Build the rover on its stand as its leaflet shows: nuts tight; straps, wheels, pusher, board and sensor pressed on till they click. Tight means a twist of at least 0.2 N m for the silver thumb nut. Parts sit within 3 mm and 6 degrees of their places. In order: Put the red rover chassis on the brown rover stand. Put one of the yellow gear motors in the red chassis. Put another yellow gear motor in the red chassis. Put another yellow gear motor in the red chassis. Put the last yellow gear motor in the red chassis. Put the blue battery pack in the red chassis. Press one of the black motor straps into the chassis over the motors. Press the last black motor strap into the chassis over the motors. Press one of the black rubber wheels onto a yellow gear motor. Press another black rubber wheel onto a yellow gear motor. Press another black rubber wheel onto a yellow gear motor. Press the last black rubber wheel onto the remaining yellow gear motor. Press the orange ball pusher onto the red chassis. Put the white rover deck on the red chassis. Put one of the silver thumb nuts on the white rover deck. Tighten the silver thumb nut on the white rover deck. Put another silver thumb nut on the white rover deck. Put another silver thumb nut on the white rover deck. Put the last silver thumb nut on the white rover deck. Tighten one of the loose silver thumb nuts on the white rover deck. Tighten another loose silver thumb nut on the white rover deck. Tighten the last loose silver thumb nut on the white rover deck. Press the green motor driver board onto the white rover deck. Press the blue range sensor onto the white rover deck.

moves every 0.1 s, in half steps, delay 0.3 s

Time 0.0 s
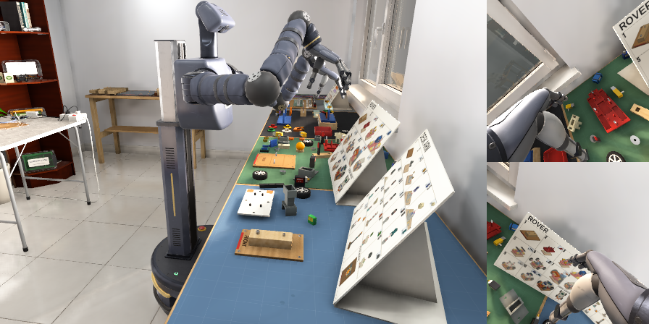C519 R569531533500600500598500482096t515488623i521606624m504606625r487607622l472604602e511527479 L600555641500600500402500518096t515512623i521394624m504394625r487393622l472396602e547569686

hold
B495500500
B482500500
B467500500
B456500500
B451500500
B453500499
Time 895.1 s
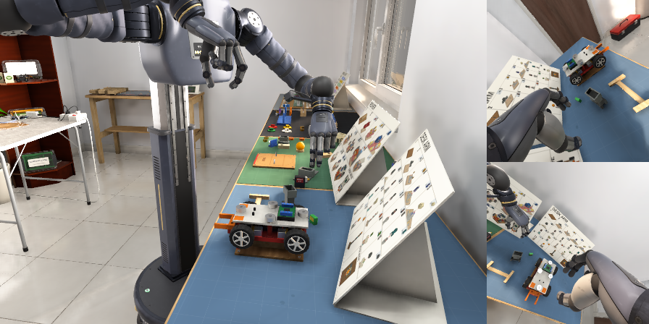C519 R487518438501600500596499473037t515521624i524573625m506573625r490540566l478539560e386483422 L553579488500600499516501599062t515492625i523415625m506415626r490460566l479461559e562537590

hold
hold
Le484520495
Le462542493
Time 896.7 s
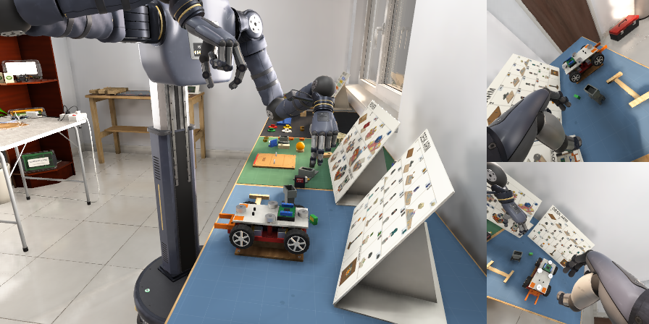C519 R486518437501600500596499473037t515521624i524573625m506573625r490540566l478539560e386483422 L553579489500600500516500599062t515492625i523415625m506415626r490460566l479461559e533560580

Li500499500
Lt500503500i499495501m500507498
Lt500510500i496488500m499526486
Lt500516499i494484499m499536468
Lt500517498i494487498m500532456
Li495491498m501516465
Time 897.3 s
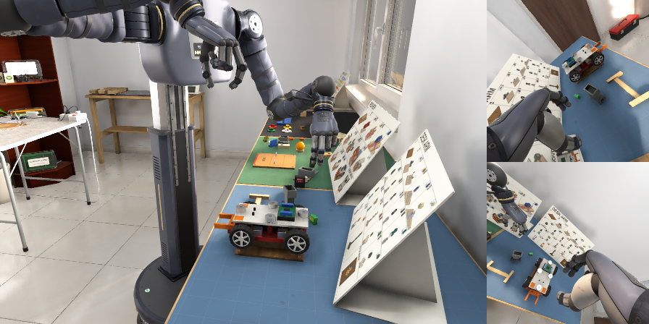C519 R486518437501600500596499473037t515521624i524573625m506573625r490540566l478539560e386483422 L553579489500600500516500599063t515492625i523413626m506416625r490460566l479461559e533560580

hold
Lm501500493
Lm500500498
L502500508t500489502i500506502e494502501
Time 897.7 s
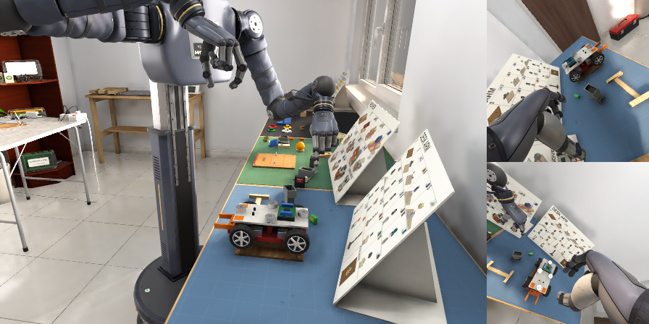C519 R487518437501600500596499473037t515521624i524573625m506573625r490540566l478539560e386483422 L553579489500600500516500599070t515511623i516396624m506456581r490460566l479461559e533560580

L509502531500502500500t500483502i500512502
L517504557500506500500t500485501
L524504583500508500500t500490500i500512500
L528504599500510500500t500497500i500510500
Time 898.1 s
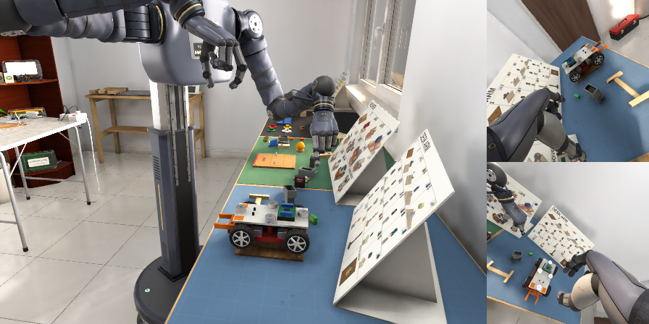C519 R487518437500600500596499473037t515521624i524573625m506573625r490540566l478539560e386483422 L554579489500600500516500599069t515510624i515395624m506456574r490460566l479461559e533560581

L528504607500510500500t500495500i500509500e495476588
L526504607502510501500t500493499i500501500m500500499l500499500e490474585
L522506605502512501500t500501500i500499500m501500500e489470583
L521506604502512501500t500501500i500502500m501500500e486466580
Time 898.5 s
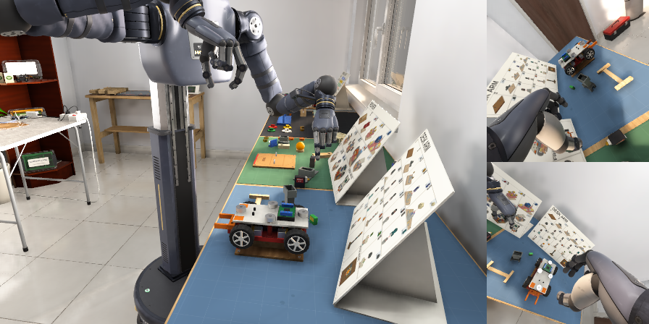C519 R487518437501600500596499473037t515521624i524573625m506573625r490540566l478539560e386483422 L558580506500600499522500598045t515494625i515412626m506456574r490460566l479461559e534557596

L520506606502512501500t500494500i500510500m500500499r500499499l501500499e482464576
L517504606502512501500t500498500i500502500m499500500r500499500l501500501e476464570
L514504607500512500500r500500501l500500501
L511506608500512500500
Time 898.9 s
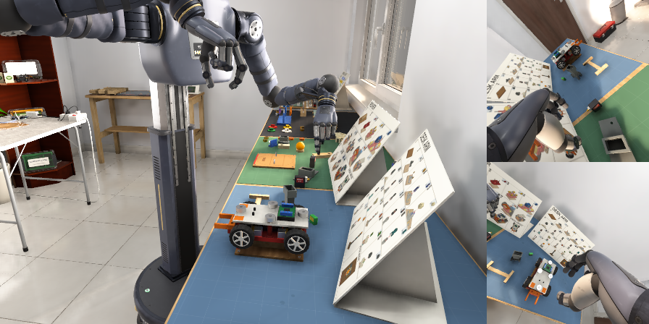C519 R486518437501600500596499473037t515521624i524573625m506573625r490540566l478539560e386483422 L564581532500600500531500595041t515492625i515416626m507456574r490460566l478461559e530548619

L507506607503512499500
L504504608503512499500
L501504609502512501500
L500506608502512501500
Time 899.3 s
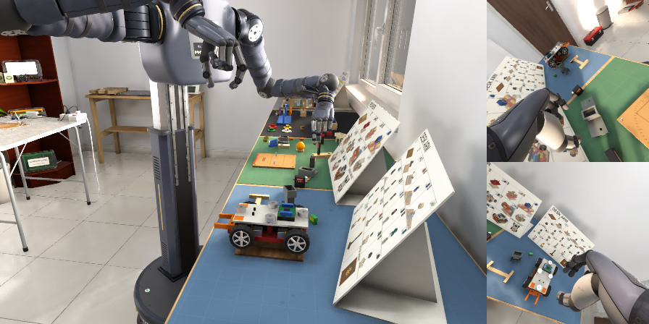C519 R487518437501600500596499473037t515521624i524573625m506573625r490540566l478539560e386483422 L567582553500600499538501592038t515489625i515417626m506457574r490460566l479461560e524542629

L495506607502512501500
L491506607502514501500
L488506608502514501500
L484504607502514501500
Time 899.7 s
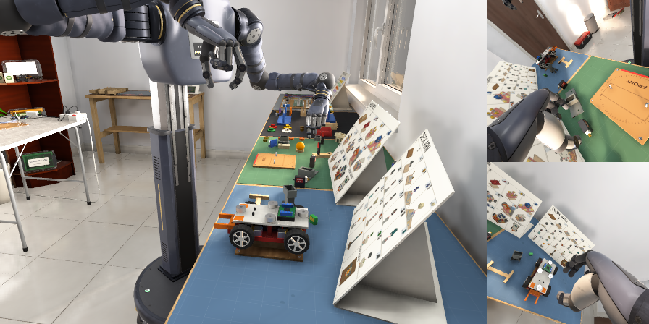C519 R487518437501600500596499473037t515521624i524573625m506573625r490540566l478539560e386483422 L568582577500600499547500588038t515490625i515416626m506457574r490460566l478461560e516535639

L477504606502514501500
L472506603502514501500
L462506601503514499500
L450506596503514499500
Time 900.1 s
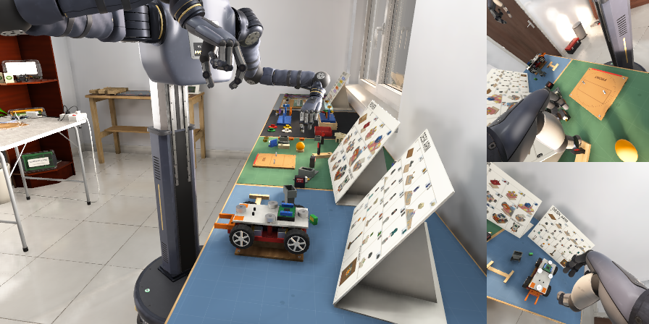C519 R487518437501600500596499473037t515521624i524573625m506573625r490540566l478539560e386483422 L565583601500600499556501583038t515490625i515416626m506457574r490460566l478461560e509529645

L438506586502512501500
L431508578502512501500
L429518569502512501500
L435532556502510501500
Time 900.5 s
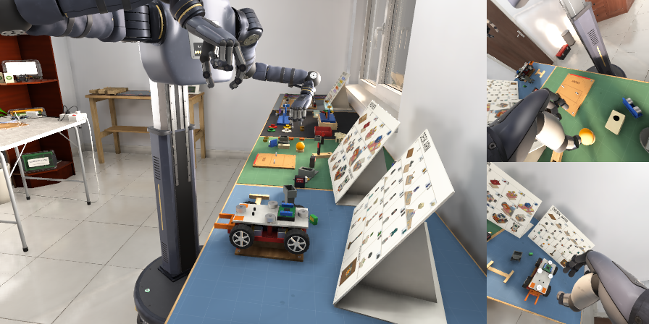C519 R487518437500600500596499473037t515521624i524573625m506573625r490540566l478539560e386483422 L557584623501600499564500577038t515490625i515416626m506457574r490460566l478461560e500523649

L448546539
L462554524500502500500
L474554512500502500500
L484544507
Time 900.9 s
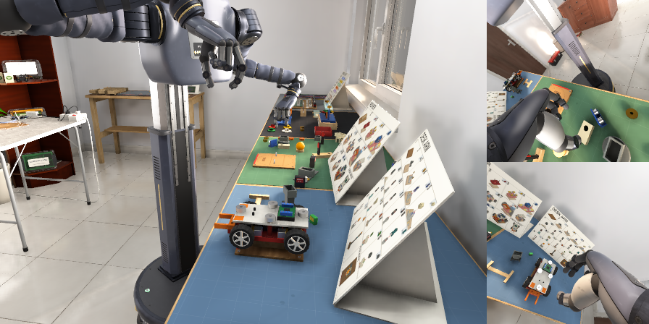C519 R486518437501600500596499473037t515521624i524573625m506573625r490540566l478539560e386483422 L542588638500600500570500571038t515490625i515416626m506457574r490460566l478461560e488519650

L494522501
hold
hold
hold
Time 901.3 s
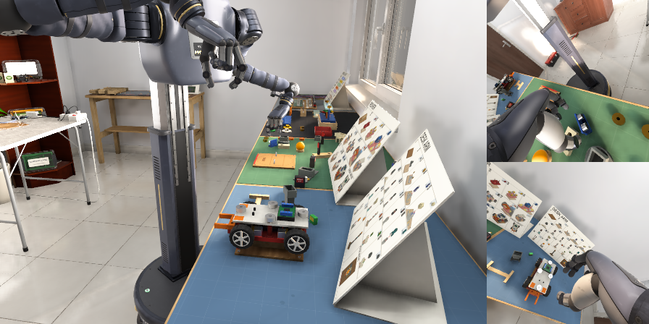C519 R487518437501600500596499473037t515521624i524573625m506573625r490540566l478539560e386483422 L536599642500600500571500570038t515490625i515416626m506457574r490460566l478461560e486522648

L500500500
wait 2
L498514499
L498528499
L498536499
L501538498
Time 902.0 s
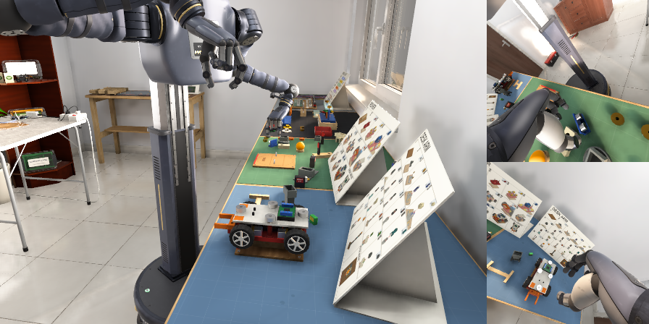C519 R487518437501600500596499473037t515521624i524573625m506573625r490540566l478539560e386483422 L536600642500600500571500570038t515490625i515416626m506457574r490460566l478461560e486522648

L500536500
L499530497
L498518499502500501500
hold
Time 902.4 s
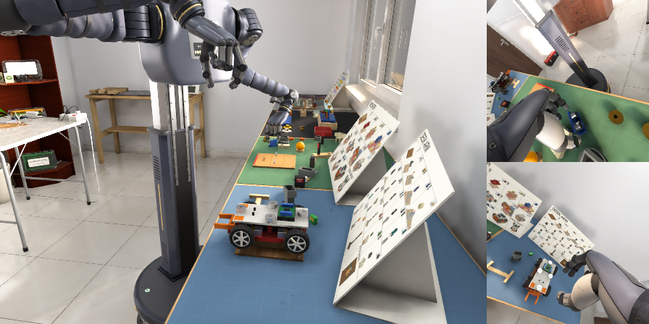C519 R487518437501600500596499473037t515521624i524573625m506573625r490540566l478539560e386483422 L535608641500600500571500570038t515490625i515416626m506457574r490460566l478461560e488526646

L500500500500500500500
hold
Lt500497500i500503500
Lt500496500i500504500
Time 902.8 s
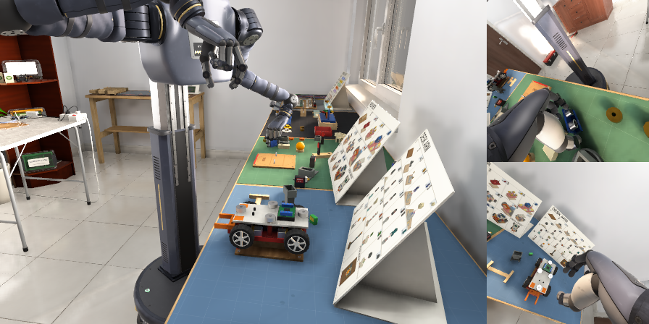C519 R486518437501600500596499473037t515521624i524573625m506573625r490540566l478539560e386483422 L535612641500600500571500570038t515490625i515416626m506457574r490460566l478461560e489527646

Li500504500
Lt500497500i500505500
Lt500496500i500505500
Li500505500
Lt500496500i500506500
Lt500494499i500508499r500500499
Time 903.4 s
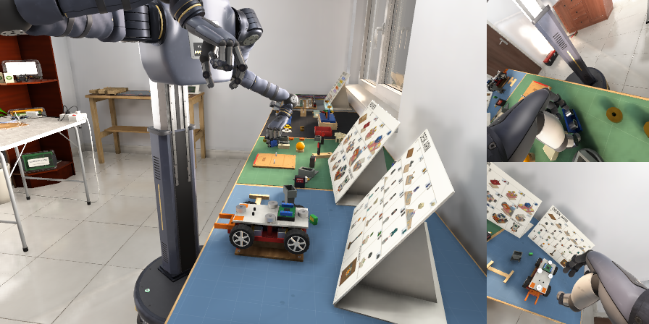C519 R487518437501600500596499473037t515521624i524573625m506573625r490540566l478539560e386483422 L535612641500600500571500570032t515486625i515421626m506457574r490460566l478461560e489527645

Lt501481496i502520495m501500497r500500497l501500498
Lt503469491i504531490
Lt503466490i504533489m500500497r500500497l501500497
Lt503464489i505534488m500500497r500500497
L500498500m500500497r500500497l500500497
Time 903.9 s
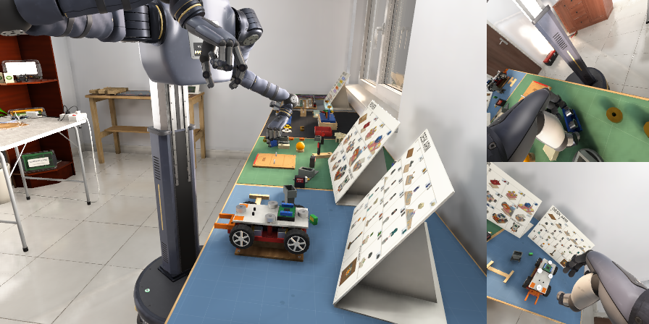C519 R487518437501600500596499473037t515521624i524573625m506573625r490540566l478539560e386483422 L535612641500600500571500570027t515484624i515426626m506457573r490460565l479461559e489527645

Lm500500497r500500497
L500496500m500500497r500500497l500500498
L500494500t507466489m500500497r500500497l500499498
L500488500
